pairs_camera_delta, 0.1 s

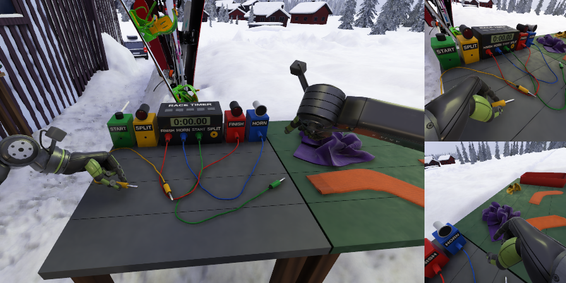R 239 -37 580, -25 31 92, 93 -19 32, 19, tips 15 23 124, 15 70 125, 7 44 74, -10 40 66, -21 39 60. L -254 112 553, 62 74 26, -19 46 -87, 3, tips 16 -34 125, 16 -58 126, 7 -45 63, -10 -43 56, -22 -42 50. Base. Camera 1219, 0 -84 -54

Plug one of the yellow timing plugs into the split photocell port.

R: position x=+0 y=+0 z=+0 thumb thumb_x=+0 thumb_y=+0 thumb_z=+0 index index_x=+0 index_y=+0 index_z=+0 middle middle_x=+0 middle_y=+0 middle_z=-1 ring ring_x=+0 ring_y=+0 ring_z=+0 little little_x=+0 little_y=+0 little_z=+0 | L: position x=+1 y=-11 z=+13 rotation rx=-0.6 ry=-8.0 rz=-5.1 grip=-3 thumb thumb_x=+2 thumb_y=-15 thumb_z=-5 index index_x=+3 index_y=+15 index_z=-5 middle middle_x=+0 middle_y=+0 middle_z=+1 ring ring_x=+0 ring_y=+1 ring_z=+0 little little_x=+1 little_y=+0 little_z=+0 | base forward=+0 left=+0 turn_left=+0.0
